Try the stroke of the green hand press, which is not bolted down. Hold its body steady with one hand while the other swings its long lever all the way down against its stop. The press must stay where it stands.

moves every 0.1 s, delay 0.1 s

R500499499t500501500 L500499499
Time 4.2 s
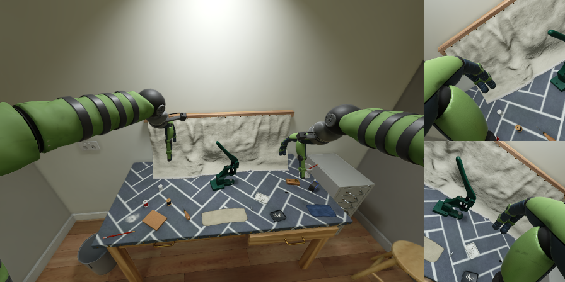C531 R575600366500600500489500599118t515472641i523610644m506610644e586535247 L458595385500600500511500401118t515527641i523390644m506390644e419536272

R499503505501500502500t500506502i500494500m500494500 L502500503501501501500
R499509514501500504500t500511502i500488500m500488500 L505503510503502504500
R499519528502501508500t500511504i500488500m500488500 L510506521505503507500
R498527540503501511500t500512501i500488500m500488500 L515510531507504511500
R498533549504501513500t500510500i500489500m500489500 L519512537508506513500
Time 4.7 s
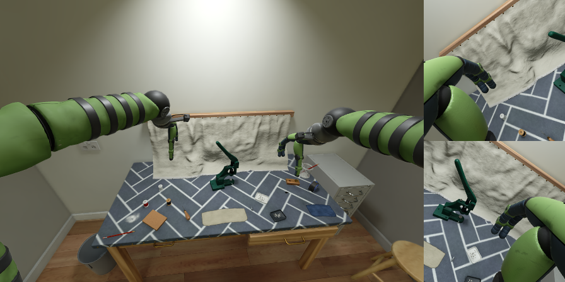C531 R575605374493600502490498599096t515485645i523596644m506597644e588535254 L460597391494600504508505400118t515527641i523390644m506390644e422537276

R498535553505501514500t500505498i500495500m500495500 L521513540509506514500
R498536554505501514500t500503500i500499500m500499500 L521514540510507514500
R497536554505502515500t500504504i500495500m500497500 L520514540510506514500
R497537554505502515500t500496500i500498500m500498500 L520514539510507514500
R497538554505502515500t500500497m500498500 L520515540510506514500
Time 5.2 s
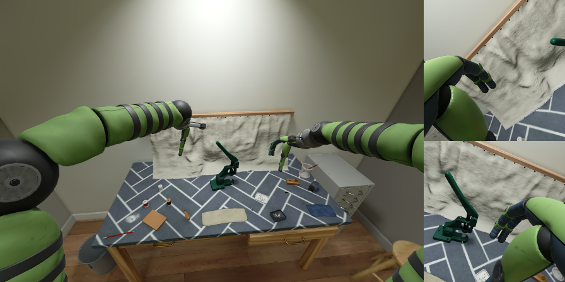C531 R573620396473596507492490599081t515492647i523587644m506589644e590539277 L467602408476595518497518402118t515527641i523390644m506390644e434541288

R496538554505502515500t500499496 L520516539510507514500
R495538553505502515500 L520517539510506514500
R494538553505502515500t500503499 L520517539510507515500
R494538552505501515500t500503501i500497500m500498500 L520518539510506514500
R493539552505501515500t500512503i499491499m500495499 L520519538510507514500
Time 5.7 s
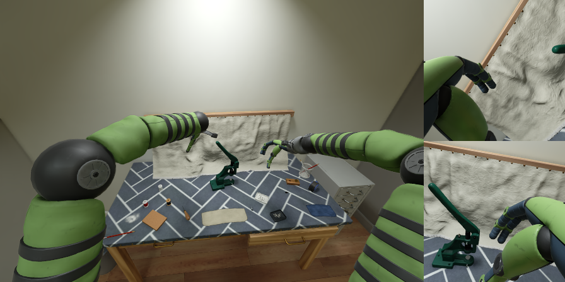C531 R570635419454588514497483599082t515492643i523588644m506588644e597552300 L475609425460585533483529406118t515527641i523390644m506390644e447549299

R492540551505501515500t500501500i500501500m500501500 L519520538510506514500
R490540551505502515500m500502500 L519521537510507514500
R489541550505502515500 L520522537510507514500
R488542550505502515500 L519524536510507514500
R487543549505502515500 L519526535510506514500
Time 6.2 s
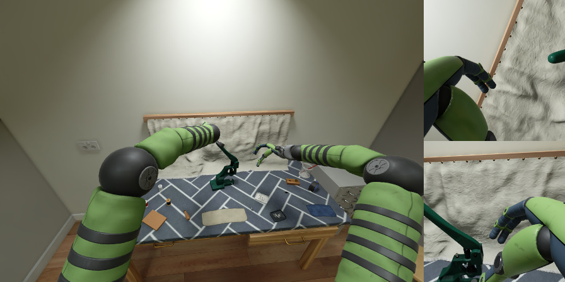C531 R565652440437576519503477597080t515494644i523589644m506589644e607576319 L483617442448571548469536412118t515527641i523390644m506390644e461560309

R485544547505502515500 L519527534510506515500
R483545545505502515500 L519529533510506515500
R482542539505502513500 L518528529509506513500
R483536532504502511500 L514525523508506511500
R487525521503501508500 L509517515
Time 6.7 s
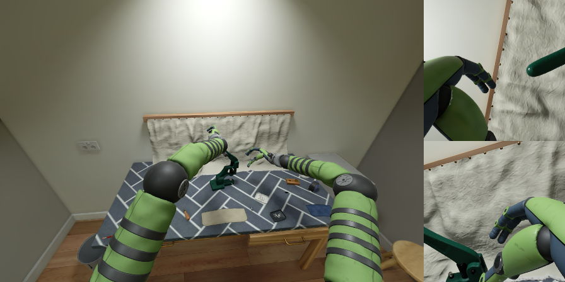C531 R559669458425561525509473596080t515493644i523589644m506589644e608604333 L490627455440553560455539420118t515527641i523390644m506390644e473577317

R492513510 L504509507503502504500
hold
hold
hold
hold
hold
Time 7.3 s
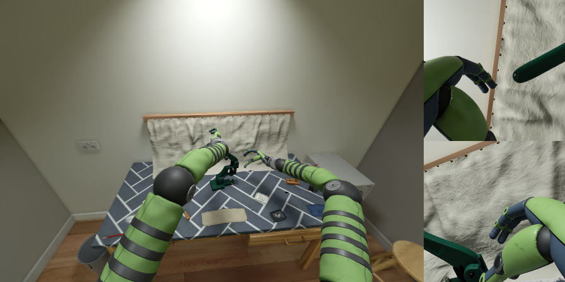C531 R557672461422557526511472595080t515493644i523589644m506589644e607611336 L491630458439550562452540422118t515527641i523390644m506390644e475580319

hold
R498497498 L498498497
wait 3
R499498499
hold
hold
R493505505501500501500 L503508503501501501500
R486512512 L508517507502501502500
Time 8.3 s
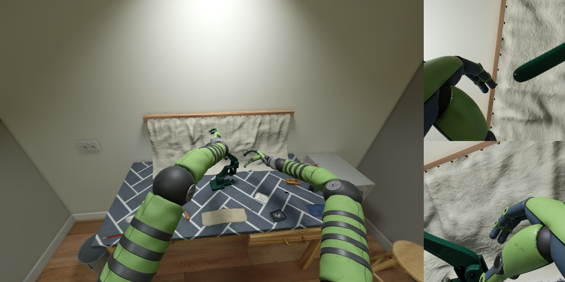C531 R556672461422557526511472595080t515493644i523589644m506589644e606611336 L491630457439550562452540422118t515527641i523390644m506390644e475580319

R477522516501501502500 L513529512502502503500
R473527516501501502500t500503501i500497500m500497500 L515534514502502503500
R473529511501501502500t500505501i500495500m500495500 L514534513502502503500
R475527506501500502500i500495500m500495500 L512531512
R479524501t500504501i500495500m500495500 L508526510
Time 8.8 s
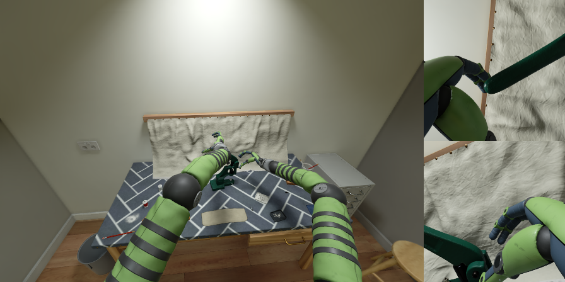C531 R548681467421555527512471595073t515497644i523585644m506585644e599623342 L496641463439546565449540424118t515527641i523390644m506390644e480595324

R483520498t500505501i500495500m500495500 L506521508501500501500
R486515497t500503501i500498500m500499500 L504516505
R490511496t500511502i500493499m500497499 L503513503
R493506497t499500500i500499500m500499500 L501508501
Rt500507501i500494499m500496500
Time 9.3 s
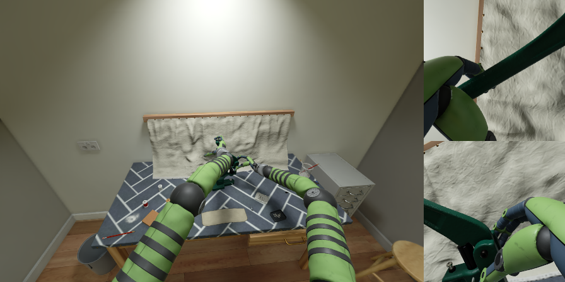C531 R542688467420554527512471595058t515505646i523577643m506580643e598629343 L499649466439544565448540424118t515527641i523390644m506390644e481604326

Rt500497499i500502501m500499501 L499500499
Rt500500499i500498500m500498500
Rt500503500i500496500m500495500
Ri500495500
Rt500505500i500495500m500495500
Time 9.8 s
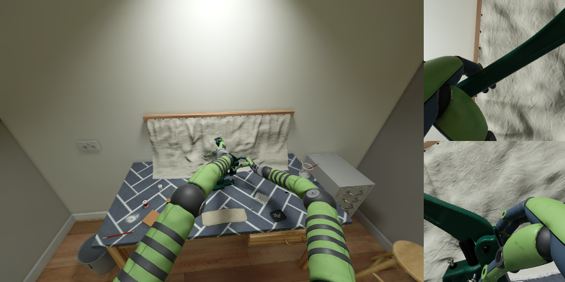C531 R541689467420554527512471595051t515508646i523574644m506574644e598629343 L499650466439544565448540424118t515527641i523390644m506390644e481605327

Rt500505500i500501500m500495500
Rt500501500i500499500m500499500
Rt500510501i499492498m500497498
Rt500521501i499484496m500493497
R499500499t501529501i498481495m500490497
R499505498
R499510498t502528500i498479494m500488497
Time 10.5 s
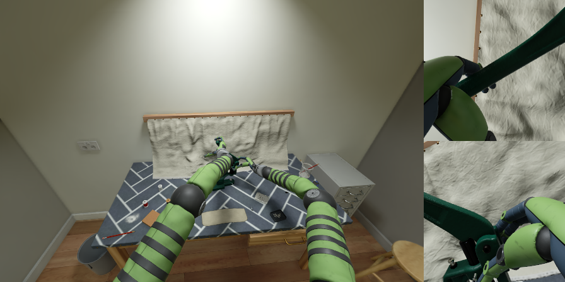C531 R541689467420554527512471595042t515515647i523572644m506573643e598629343 L499650466439544565448540424118t515527641i523390644m506390644e481605327

R499511498m500487497
hold
hold
hold
Rt499527499i497479494m499488496
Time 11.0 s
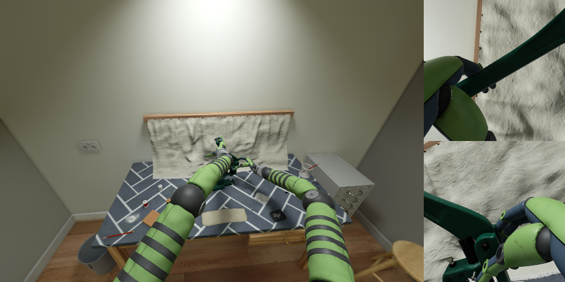C531 R541690468420553527512470595041t517516648i524572644m507573644e598631343 L499650467439544565448540424118t515527641i523390644m506390644e481605327

L498500499
L494504498500500498500
L489509496501500496500
L485517495502500491500
L483524494504500486500
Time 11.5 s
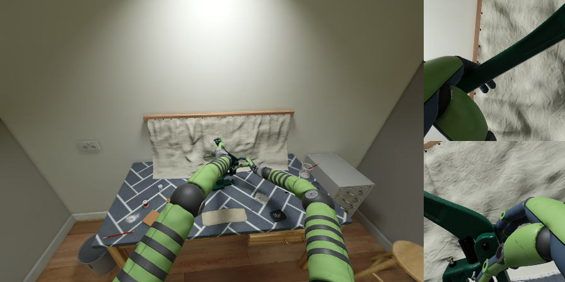C531 R541690468420553527512470595041t517517648i524573644m507573644e598631344 L497653466440546566450542425118t515527641i523389644m506390644e480604327

L480533494505500481500
L480538494506500478500e488501506
L482543495507500476500
L485545495507501476500
L488547496507501475500
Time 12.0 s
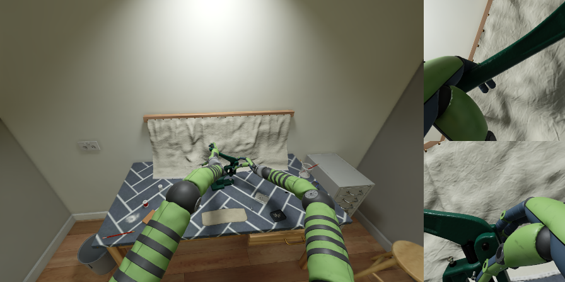C531 R541690468420553527512470595041t517517647i524573644m507573644e598631344 L491667465456557570466561429118t515527641i523389644m506390644e476604329

L491548497507501476500
L495549498507500476500
L498548498506500476500
L501544499506500478500i501501501
L502538500505500482500
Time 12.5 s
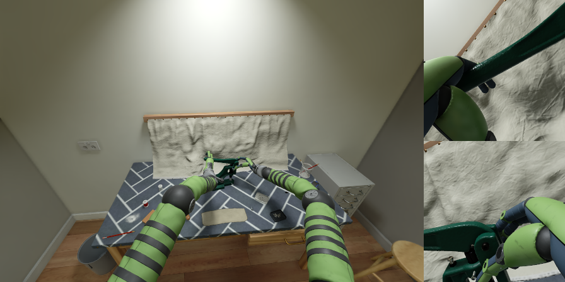C531 R541690468420553527512470595041t517517647i524573644m507573644e598631344 L490686465477562575489575435118t515528641i523389644m506390644e471614334

L503530500504500486500
L504524500503500490500i500502500
L505517500503500493500
L504514500502500495500i500502500
hold
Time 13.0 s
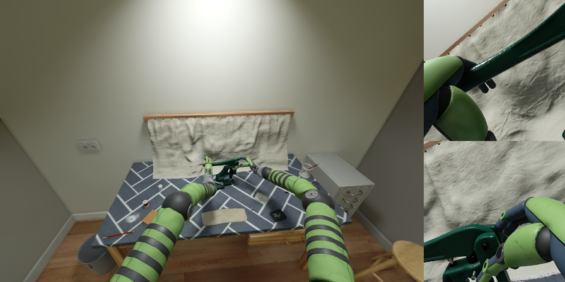C531 R542690468420553527512470595041t517517647i524573644m507573644e598631344 L492695465487561578503579438118t515528641i523390644m506390644e470623335

hold
L502505499
hold
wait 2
L499495498499500507500
R498509499 L497484498497500513500
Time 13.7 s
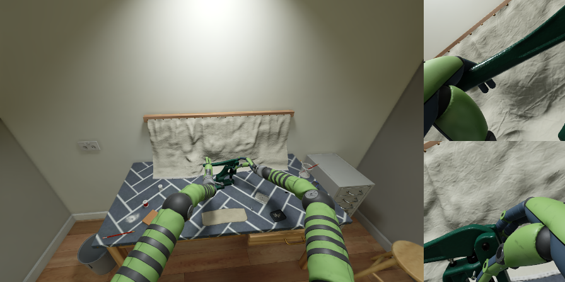C531 R542690468420553527512470594041t517517647i524573644m507573644e598631344 L493695465488562578503578438118t515528641i523389643m506390644e470623335

L497471498496500520500i501502501
L498463498495500523500
L500459499494500525500
L502458500493500526500
R499509498 L505458501493500526500
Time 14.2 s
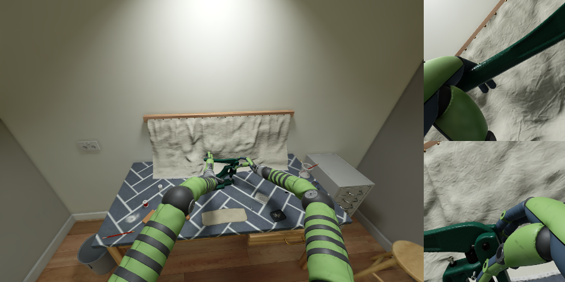C531 R542690468420553527512470595041t517517647i524573644m507573644e597631344 L491680465471561574481572433118t515528641i523390644m506390644e472611333

L508458501493500526500
L510458502494500526500
L513459503494500526500
L516459504494500526500
L518461504494500525500i499500500
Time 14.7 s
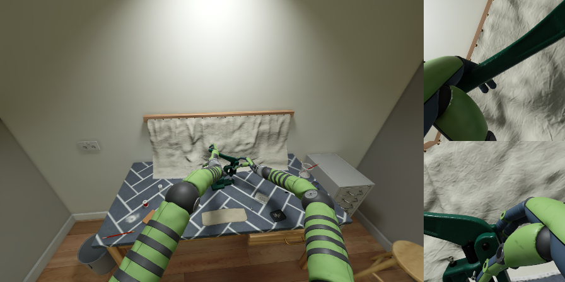C531 R542690468420553527512470595041t517517647i524573644m507573644e597631344 L494663466450554568459555427118t515528641i524391644m506390644e477605329

L517467504495500522500
Rt500520500i498484496m499491497 L514474503496500517500
R499508498t500507500i499494499m500497499 L509477501497500511500i500499500
R499507498t500499500i500501500m500501500 L506474499i501499500
R499501498t499499500 L503466498
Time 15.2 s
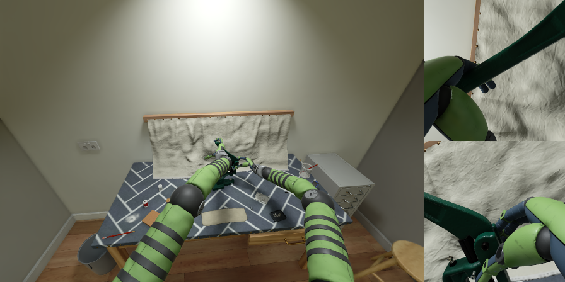C531 R541690468420554527512470595044t518516647i524575644m507575644e597631343 L499652467439545565449540424118t515528641i523390644m506390644e480606328

R498495498t499498500i500501500m500501500 L502458497
R499490498500501500500t499498500i500501500m500501500 L501451492
R499491498t500492500i500505500m500505500 L500446486
R502494498t499484497i499510499m500510499 L498445479
R503496498t499481496i499514499m499514499 L496449474
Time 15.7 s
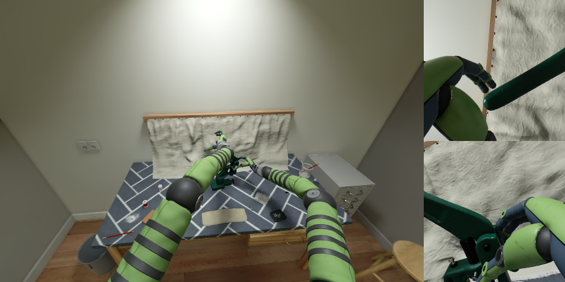C531 R542689467420554528513471595060t516506647i524581644m507581644e599629342 L499633464439545566448540425118t515528641i523389644m506390644e479592323

R508495499t499481496i499515499m499516499 L495456472
R514493499t499485500i500516500m500516500 L494465474
R524489500t500483499i500516500m500516500 L496478481
R534485500t500484497i500514500m500514500
R542481498t500487496 L498496495
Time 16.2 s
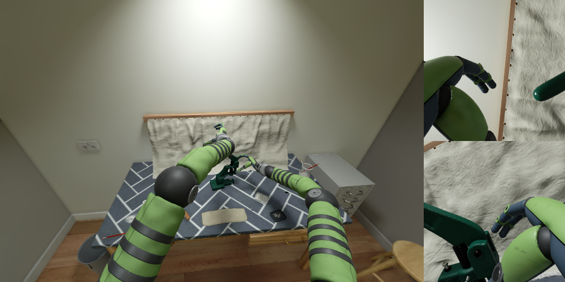C531 R549686467420554528513470595112t515479643i523606644m506606644e600627342 L498620455439545566448540425118t515528641i523389644m506390644e477577316

R546479495 L498499498
R544480492
R539482490
R525489492
R513493495
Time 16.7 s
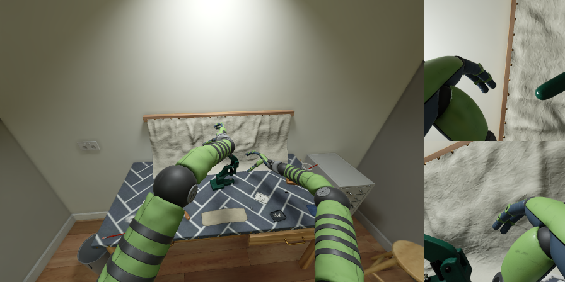C531 R565679465420554528513470595118t515473641i523610644m506610644e605622338 L498620455439545565448540424118t515528641i523389644m506390644e477577316

hold
hold
hold
R499499498
hold
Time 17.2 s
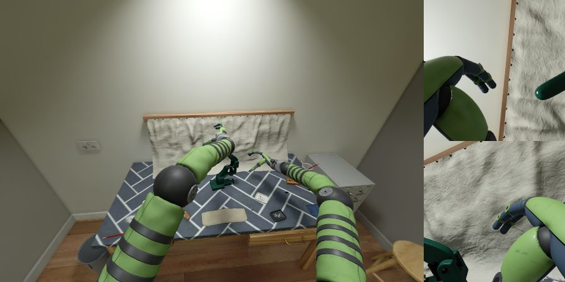C531 R566679465420554528513470595118t515473641i523610644m506610644e606621338 L498620455439545565448540424118t515528641i523389644m506390644e477577316

hold
hold
hold
hold
hold
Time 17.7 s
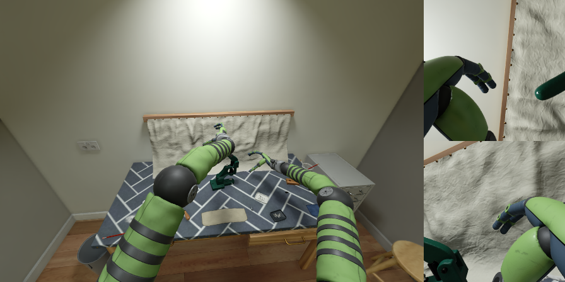C531 R566679465420554528513470595118t515473641i523610644m506610644e606621338 L498620455439545565448540424118t515528641i523389644m506390644e477577316

hold
hold
hold
hold
hold
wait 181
done
